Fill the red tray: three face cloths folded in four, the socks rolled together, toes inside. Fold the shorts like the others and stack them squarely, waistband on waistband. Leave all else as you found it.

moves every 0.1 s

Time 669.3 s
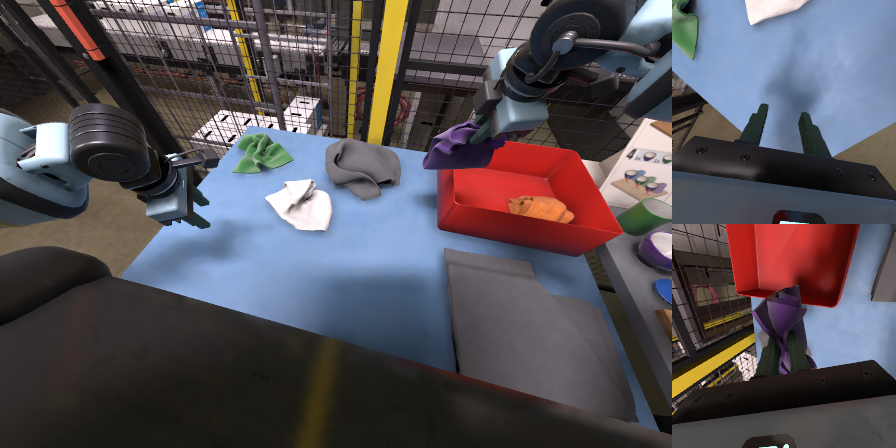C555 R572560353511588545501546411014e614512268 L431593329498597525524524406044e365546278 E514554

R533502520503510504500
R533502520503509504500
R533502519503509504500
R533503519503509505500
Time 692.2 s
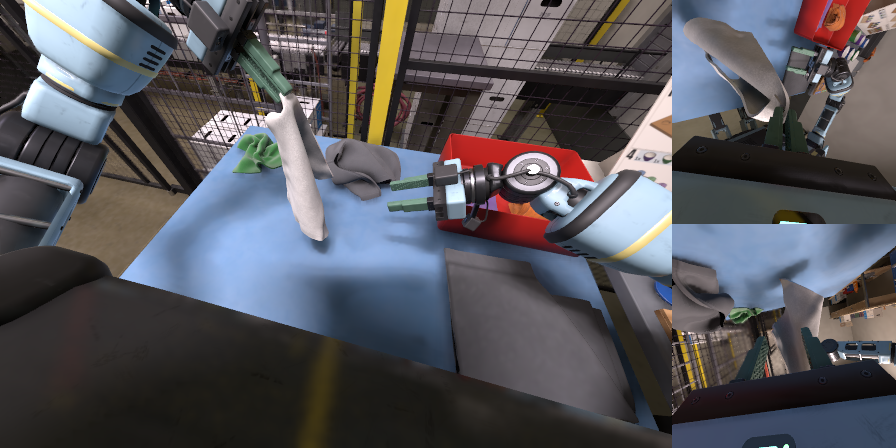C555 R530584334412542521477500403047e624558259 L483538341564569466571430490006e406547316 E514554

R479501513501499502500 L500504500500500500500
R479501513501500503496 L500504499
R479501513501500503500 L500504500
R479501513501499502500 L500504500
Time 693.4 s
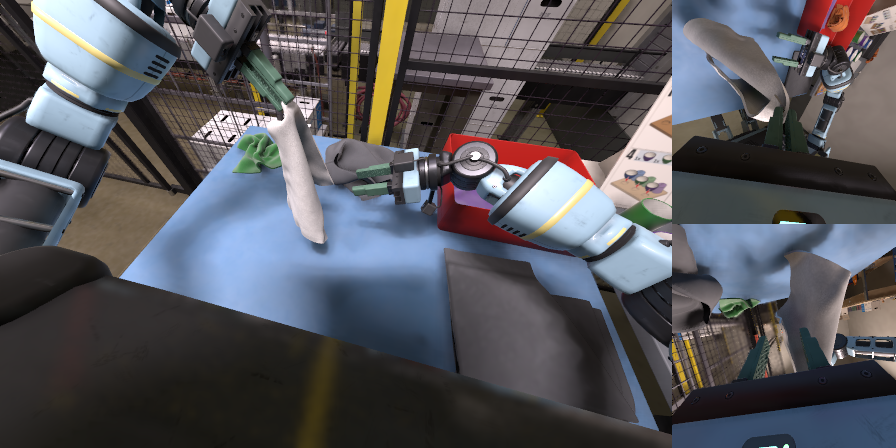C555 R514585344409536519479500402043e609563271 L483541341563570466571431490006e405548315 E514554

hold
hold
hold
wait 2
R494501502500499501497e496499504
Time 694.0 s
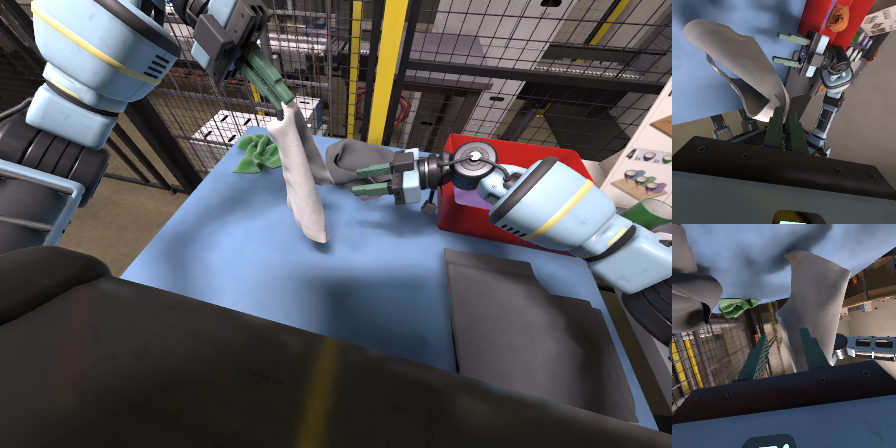C555 R514585344409536519479500402043e609563271 L483541341563570466571431490006e405548315 E514554

R488501505500498502496
R485500506501498502500
R486500506501498501500
R486501506500498501500
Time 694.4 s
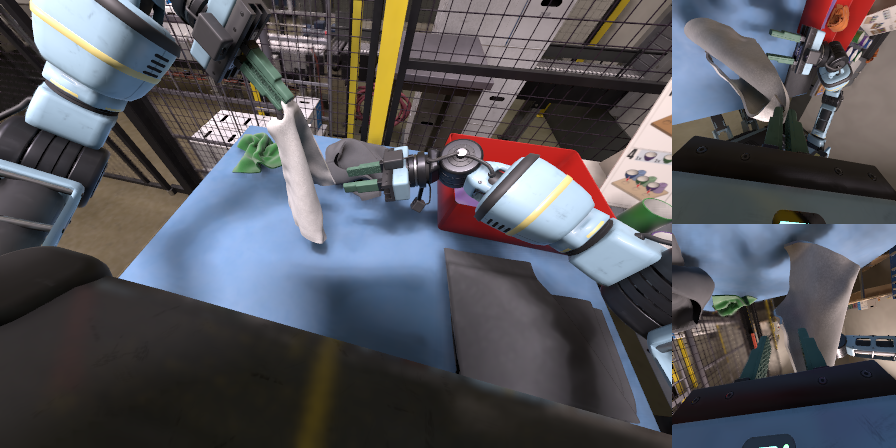C555 R508585346407534517482500402039e604564275 L483541341563570466571431490006e406548315 E514554

R485501505500498501500 L500501500
R486503504500499501500
R487504503500499501497 L500500500
R487504502
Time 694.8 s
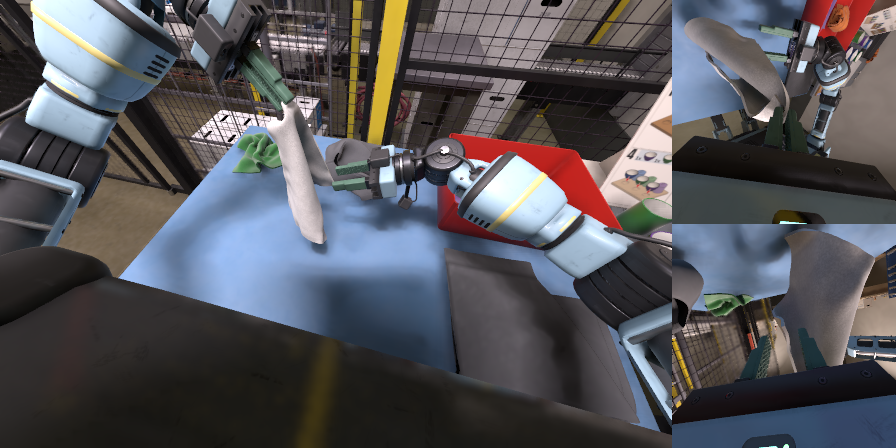C555 R502586348406532514485500401037e598566278 L483541341563570466571431490006e405548315 E514554

R487504502500499501500
R487505502
R487505501
R492503501501500501500
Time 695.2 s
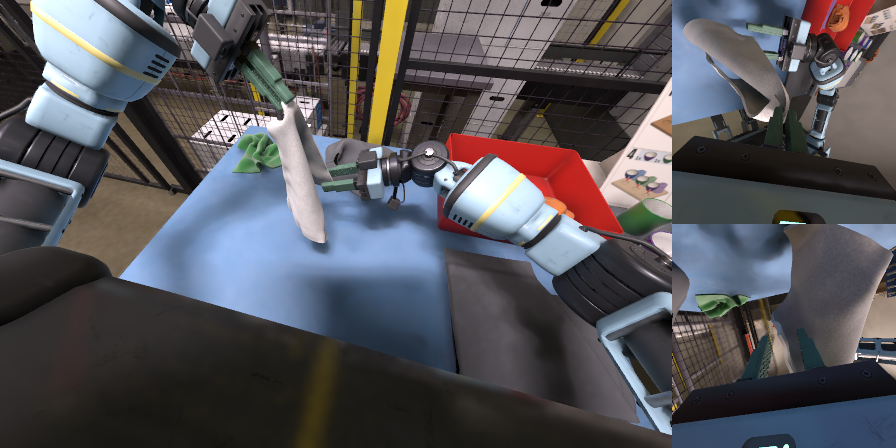C555 R496588349406532513486500401036e593567279 L484541341563570466571431490006e406548315 E514554

hold
R500499500500500500500
R501499500500500500491
hold
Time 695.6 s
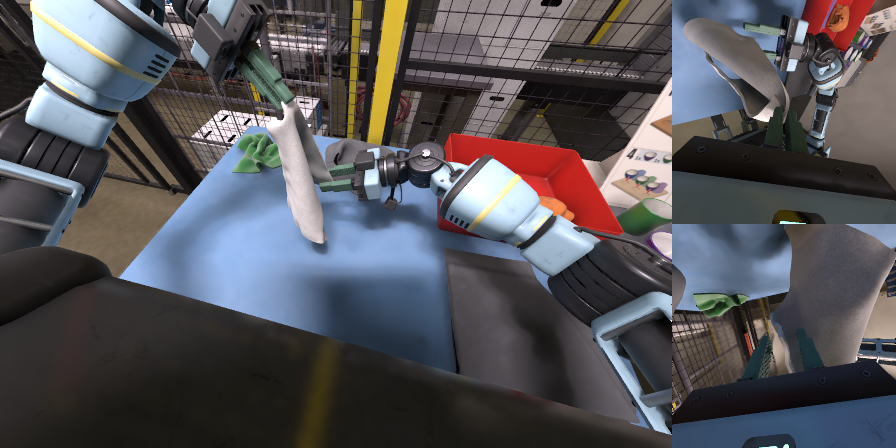C555 R495588349406531513486500401029e592568279 L483541341563570466571431490006e405548315 E514554

hold
hold
R500500500500500500491
hold
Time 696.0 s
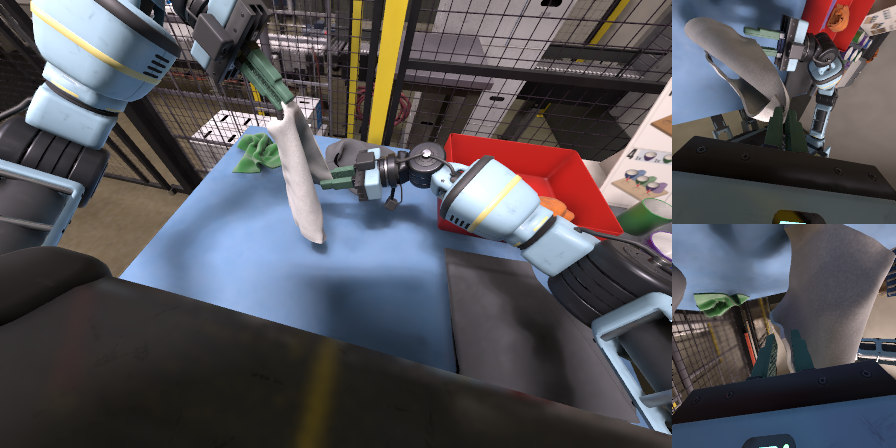C555 R495588349406531513486500401018e593568279 L484541341563570466571431490006e405548315 E514554

R500500500500500500491
hold
R500500500500500500495
hold
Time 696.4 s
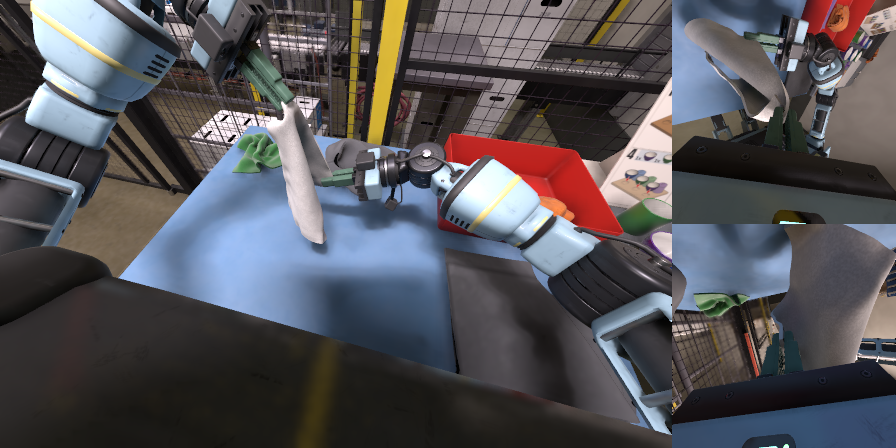C555 R496588349406531513486500401004e593568279 L483541341563570466571431490006e405548315 E514554

hold
hold
hold
hold
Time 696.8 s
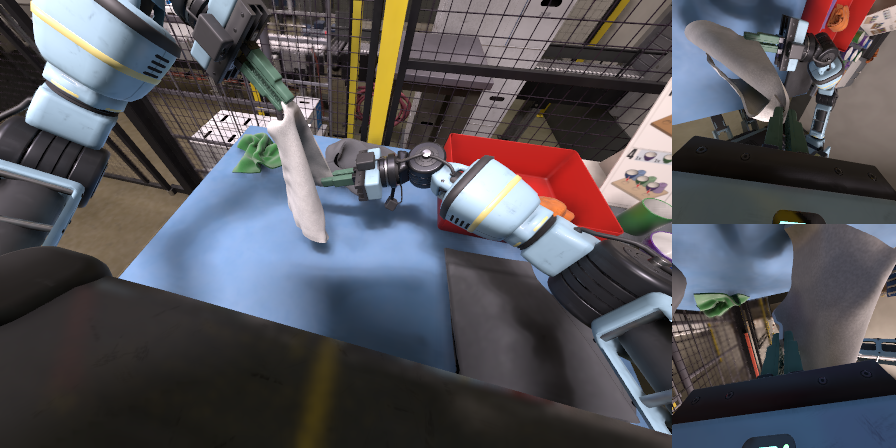C555 R496588349406531513486500401004e593568279 L483541341563570466571431490006e405548315 E514554

hold
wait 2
R508494498499501495500 L500498501501500499500
R516488495498502491500 L500495502503501499500
R520485494497502489500 L500494502504501499500
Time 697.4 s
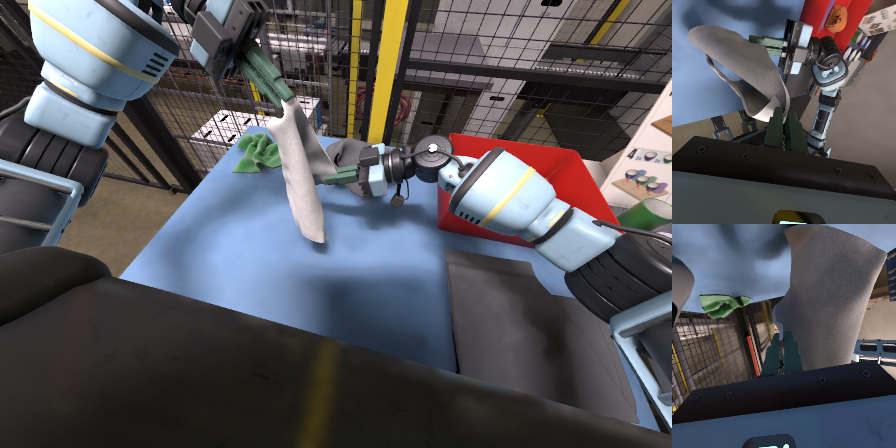C555 R499585348408537515484500401004e597562279 L483540341564570468571430488006e406548315 E514554

R520486494497501489500 L500495502504500499500
R519485494498501489500 L499495503504500499500
R519486494498502489500 L499495503504501499500
R519485494500503488500 L499498503505501499500
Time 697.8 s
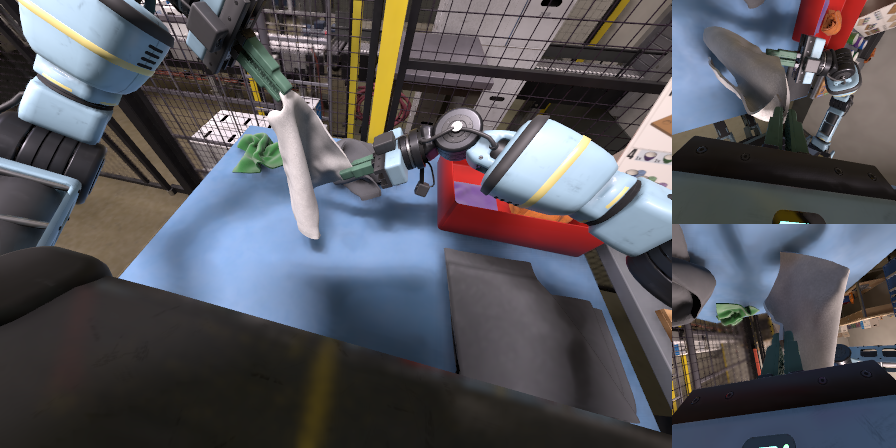C555 R508579346416552515482499402004e604549279 L483538343564571471569430483006e406547315 E514554

R519484494503504487500e514461494 L498503504506501500500
R519484494504505486500e512458493 L497505504507501500500
R519484495505505486500 L497505504507501500500
R519485495505504486500 L497505505507501500500
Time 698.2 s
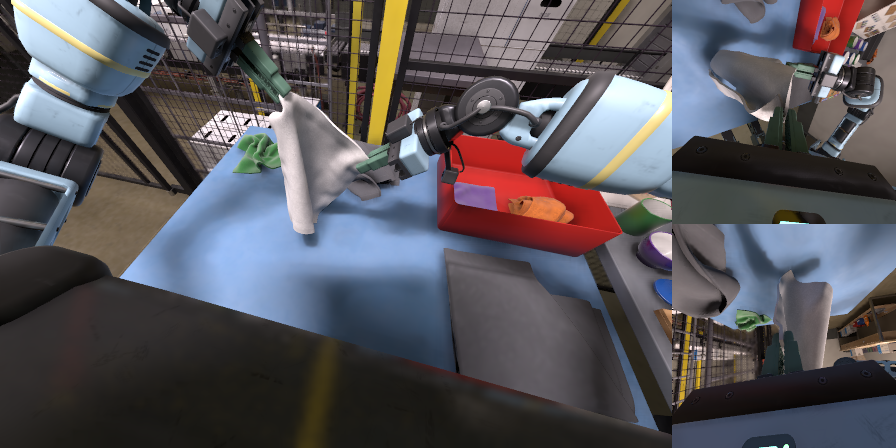C555 R516572343430567524476509403004e610532276 L482540344564573477569432475006e404547315 E514554

R519484495504504485500 L498505505507501500500
R515485495503505486500 L498506505508501500500
R511486496502505487500 L498507506508500501500
R510486498502504487500 L499507506508500502500
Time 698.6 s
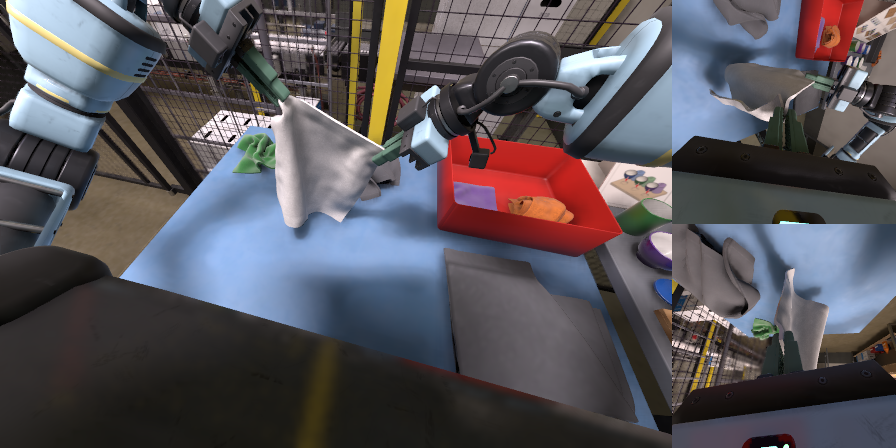C555 R523565341447578532472520406004e610518273 L481542347563576485569436467006e402548314 E514554

R510486498502504487500 L500508506508500502500
R510486497502504487500 L499508506508500501500
R510486498501504486500 L499507506509500502500
R507487499499503486500 L499508507509500503500
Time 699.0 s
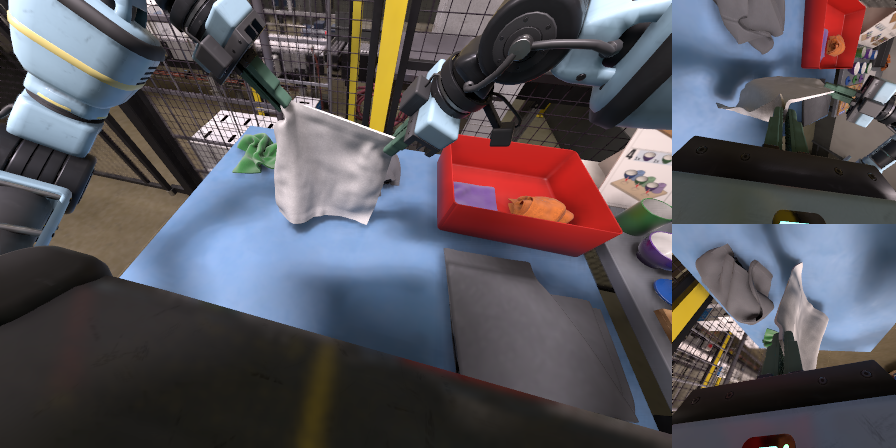C555 R527559340466586537471528408004e606507271 L481546349561579495571443458006e401549313 E514554

R505488501497503486500e477477503 L500509508508501504500
R505488502496503486500 L501510509508501505500
R504487502496502487500 L501509508508500504500
R503492501497501492500 L500505505505500502500
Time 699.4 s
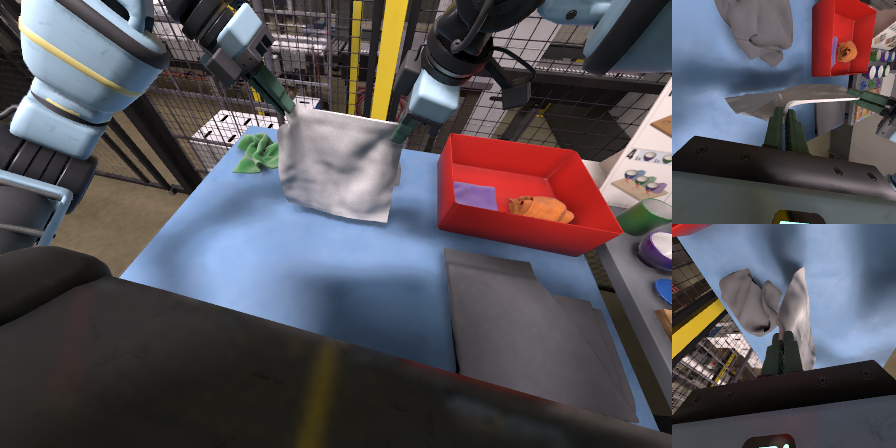C555 R530553341485593533473528408004e596498273 L482550353556583504573453451006e401549313 E514554

L499502502502500501500
L500500500
hold
hold
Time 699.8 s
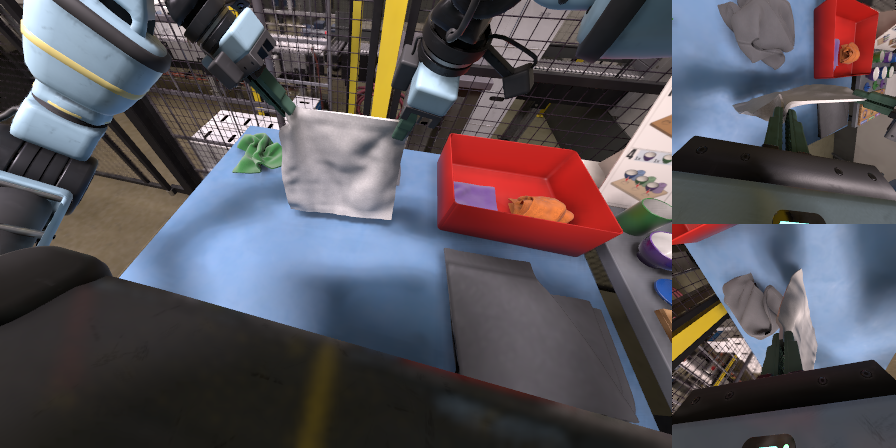C555 R530553341488594532474528408004e595498273 L481550353556583506574454450006e401550313 E514554

hold
hold
hold
hold
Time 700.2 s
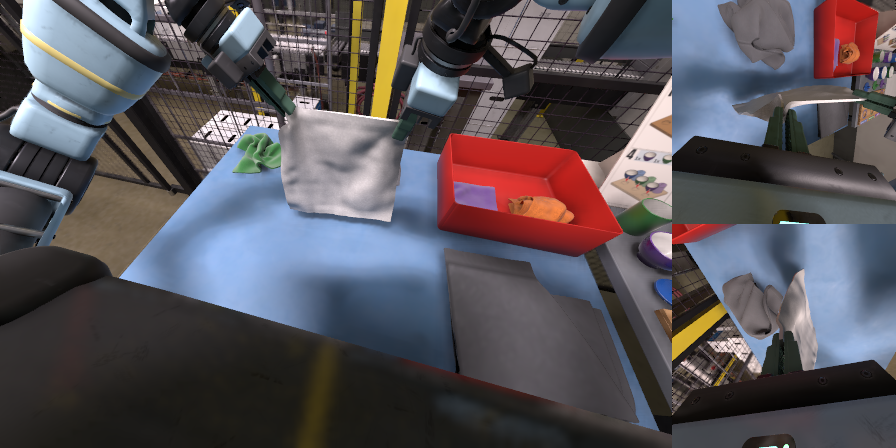C555 R530553341488594532474528408004e595498273 L481550353556583506574454450006e401550313 E514554

hold
hold
hold
hold
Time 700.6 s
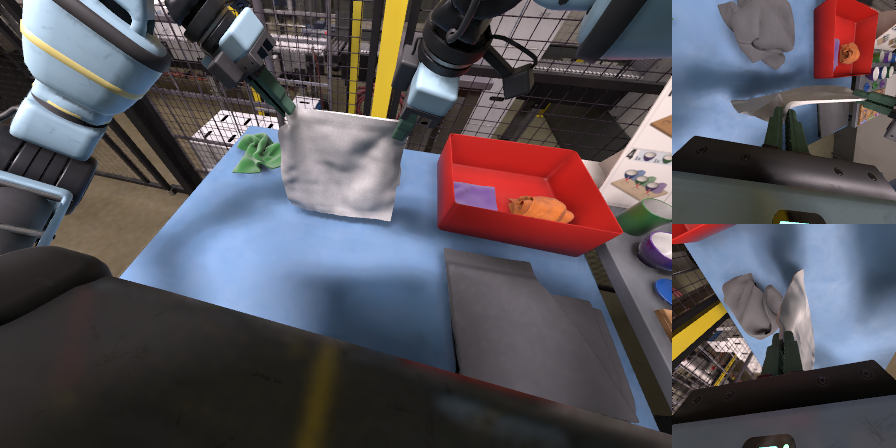C555 R530553341488594532474528408004e595498273 L481550353556583506574454450006e401550313 E514554

hold
hold
hold
hold
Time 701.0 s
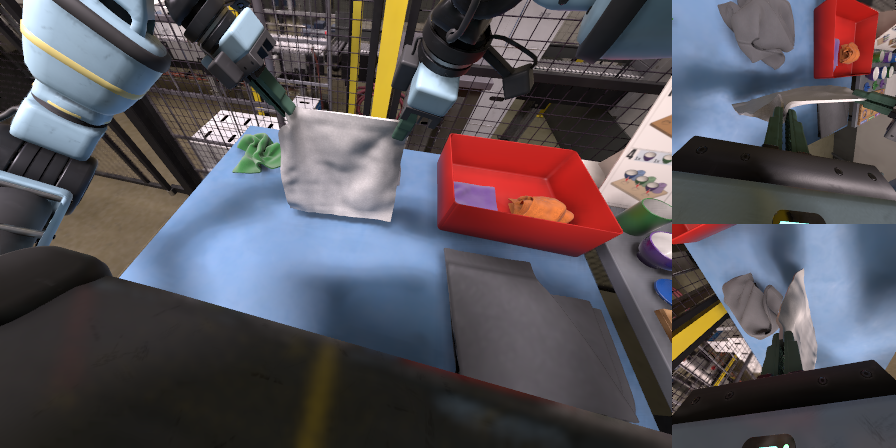C555 R530553341488594532474528408004e595498273 L481550353556583506574454450006e401550313 E514554

hold
hold
hold
hold
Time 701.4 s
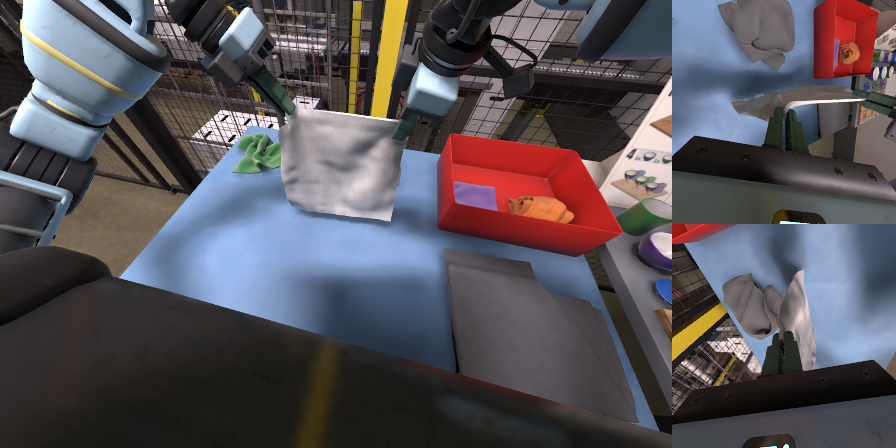C555 R530553341488594532474528408004e595498273 L481550353556583506574454450006e401550313 E514554

hold
hold
hold
R497502489498500500500 L497501489499499502500
R495503478495499500500 L494501478497499503500
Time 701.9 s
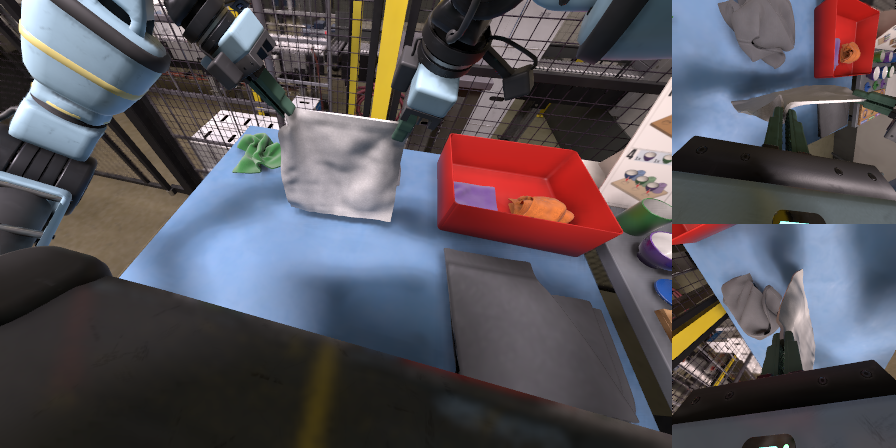C555 R529553339488594531474527407004e595498272 L481550351555584505574455451006e400549312 E514554

R494503474494499500500 L493501474496499503500e488497494
R494504475494500501500 L493501474497498503500
R494505475494500501500 L493501475497498503500
R494504476495499501500 L494502475496499503500
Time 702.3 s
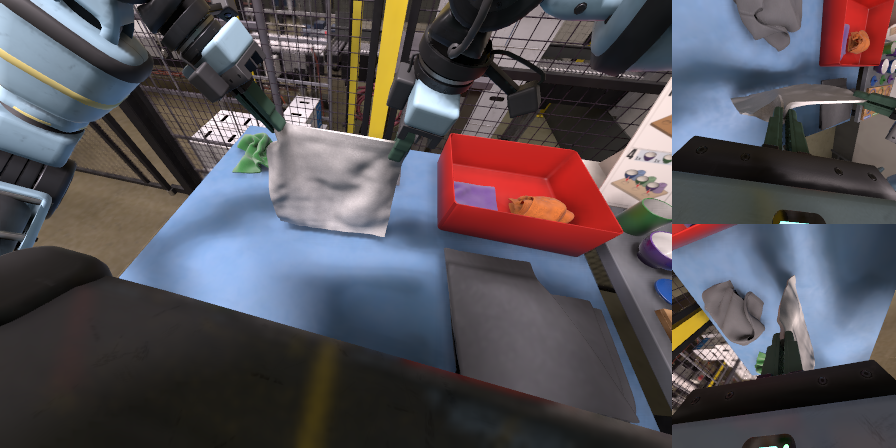C555 R527555328487596523474519405004e597497271 L478551340551586503578456455006e395549310 E514554

R495503479495499501500e502497497 L495502478496499503500
R496503482495500500500e501496497 L495502482496499502500
R496503483495500500500 L495502484496499502500
R496503483496499501500 L495503484496499503500
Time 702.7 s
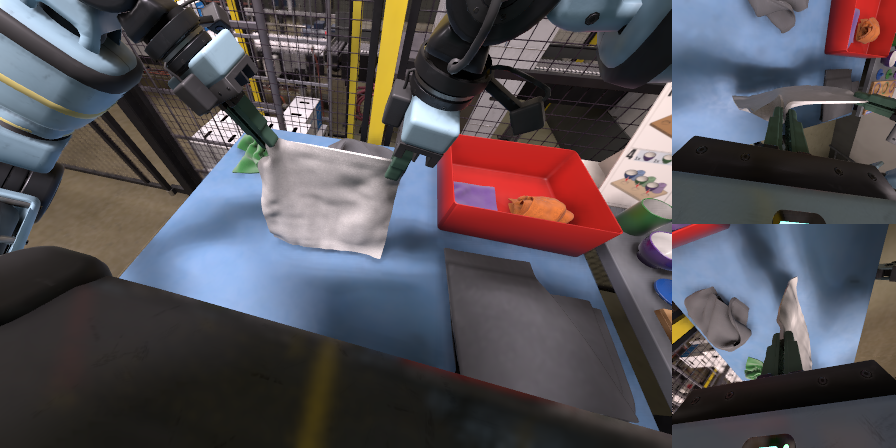C555 R524556319486598516475512404004e598496270 L476552331548588499580456459006e392548308 E514554

R496502484496499501500 L496503484496499503500
R496503484495500500500 L496503484496499503500
R496503484495500500500 L496503483496499503500
R496503484496499501500 L496503485497498502500
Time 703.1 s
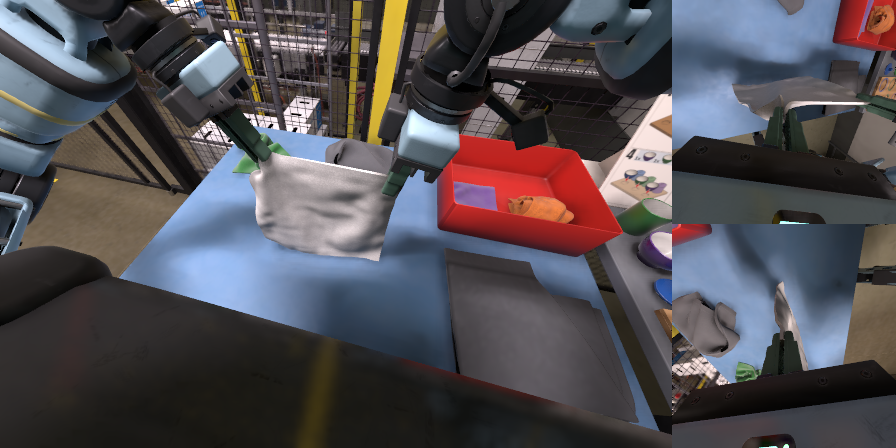C555 R522558312485598509475505403004e598496270 L474553324544590494582457463006e391548307 E514554

R498505490 L497504490498499501500
R499507495499500500500 L499507495
R500508498 L499509498
R500509499 L499508499
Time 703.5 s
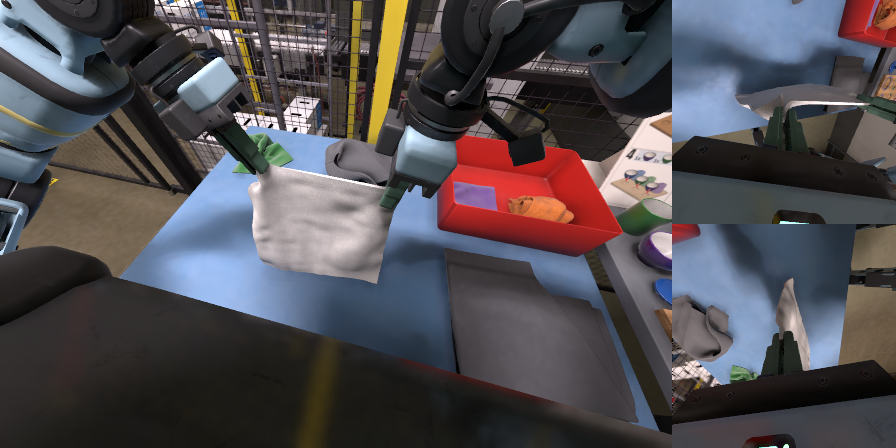C555 R522560309484599507475503403004e599497270 L473556321543590493583457464006e389549305 E514554

R500509498 L499508499
R500508498 L500508499
R501507502e498500501 L501507502
R502507506 L501507506
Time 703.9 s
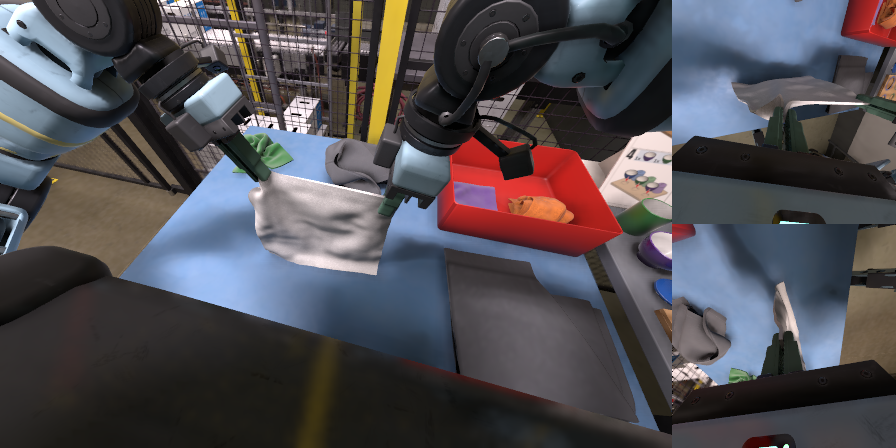C555 R522564309485599507475503403004e599498271 L474559321543590493583457464006e388551304 E514554

R502506508 L501507508
R502507509 L502507509
R503506512499500499500 L503507512500499501500
R504506515498500498500 L504506515500498502500
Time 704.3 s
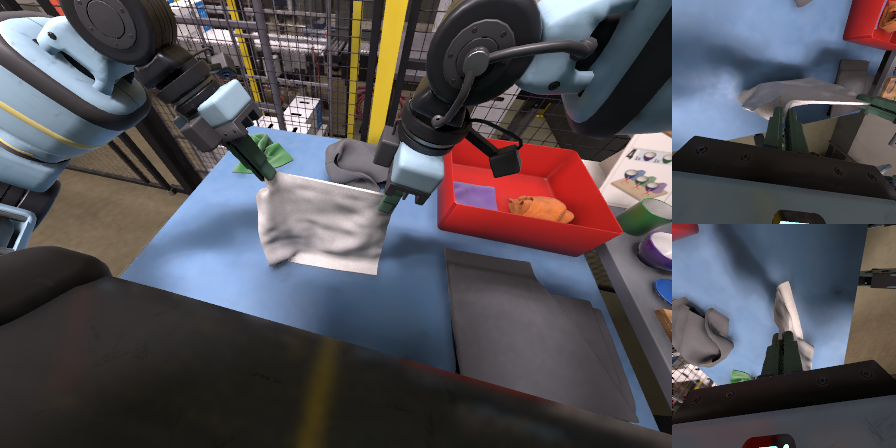C555 R523567313485599507476503403004e598500273 L474563325543590493583458465006e389552305 E514554

R504506516498500497500 L504505517
R504506517498500497500 L504506517500499502500
R504506517498500498500 L504506517499499502500
R505507517499500498500 L504507517500498502500
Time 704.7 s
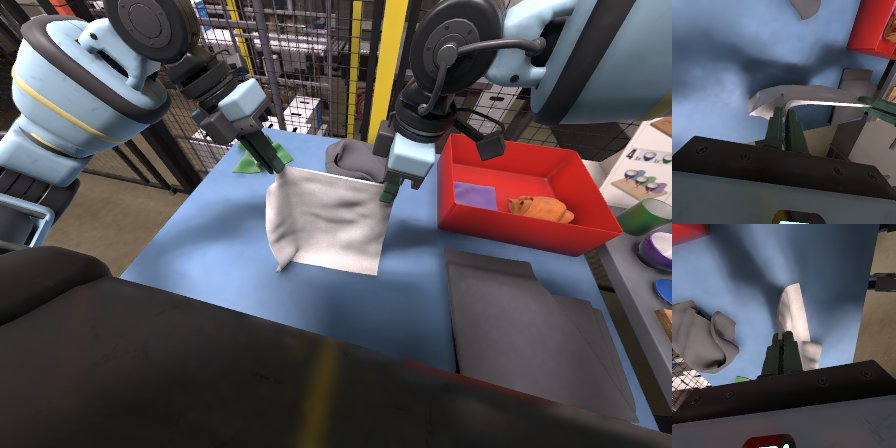C555 R525570321489599503476500403004e594503277 L476565333541591493585460467006e394553308 E514554

R505510518499500498500 L504511518501498502500
R505514518499500498500 L504515518501498503500
R504517519500500498500 L505516519501498503500
R505517519 L505516519502498503500
